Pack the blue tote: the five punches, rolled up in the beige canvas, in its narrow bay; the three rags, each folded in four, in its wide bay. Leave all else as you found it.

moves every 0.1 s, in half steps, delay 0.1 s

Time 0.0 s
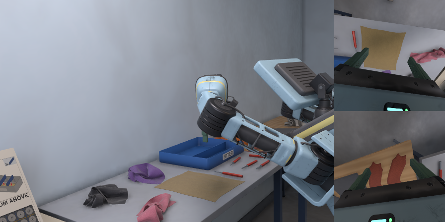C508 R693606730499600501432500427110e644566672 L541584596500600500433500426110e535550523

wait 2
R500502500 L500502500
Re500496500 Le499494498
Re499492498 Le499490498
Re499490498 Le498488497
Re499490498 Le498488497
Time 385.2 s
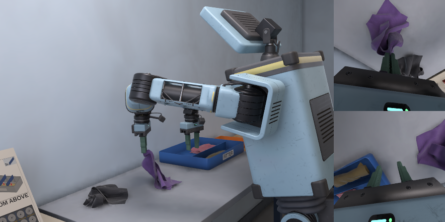C508 R523608660500600500425500434043e589543698 L469600625500600500483500401003e479528552

L521438481499514498500
L522442480500514500500
L525442477500514500500
L526446475499514498500
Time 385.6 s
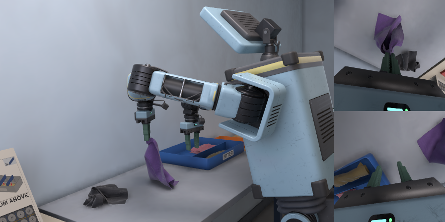C508 R523608660500600500425500434043e589543698 L474586620500600500473500404003e479521546

L527450476500512500500
L516472485500508500500
L506492495
L500500500
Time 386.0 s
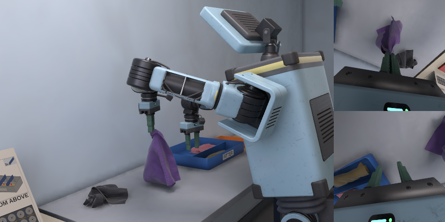C508 R523608660500600500425500434043e589543698 L478578616500600500465500406003e480516540

hold
hold
hold
hold
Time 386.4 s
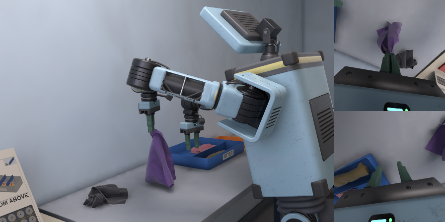C508 R523608660500600500425500434043e589543698 L478578616501600500466500406003e480516540

hold
hold
hold
hold
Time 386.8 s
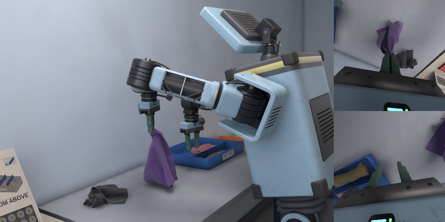C508 R523608660500600500425500434043e589543698 L478578616501600500466500406003e480516540

hold
hold
hold
hold
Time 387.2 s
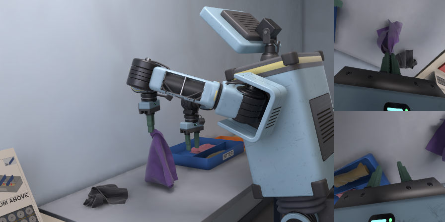C508 R523608660500600500425500434043e589543698 L478578616501600500466500406003e480516540

hold
hold
hold
hold
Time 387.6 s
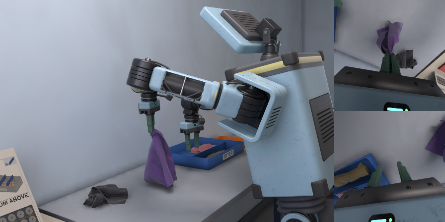C508 R523608660500600500425500434043e589543698 L478578616501600500466500406003e480516540

hold
hold
hold
hold
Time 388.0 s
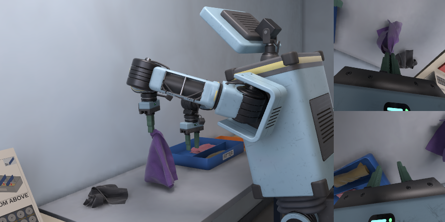C508 R523608660500600500425500434043e589543698 L478578616501600500466500406003e480516540

hold
hold
hold
hold
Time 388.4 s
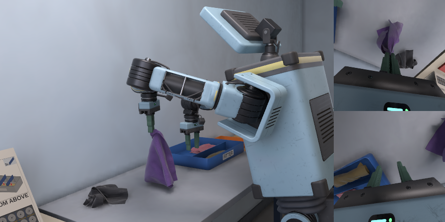C508 R523608660500600500425500434043e589543698 L478578616501600500466500406003e480516540

hold
hold
hold
hold
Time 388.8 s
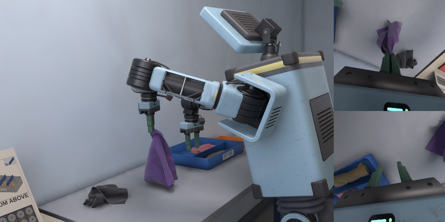C508 R523608660500600500425500434043e589543698 L478578616501600500466500406003e480516540

hold
hold
hold
hold
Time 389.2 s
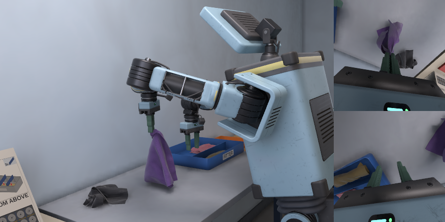C508 R523608660500600500425500434043e589543698 L478578616501600500466500406003e480516540

hold
hold
hold
hold
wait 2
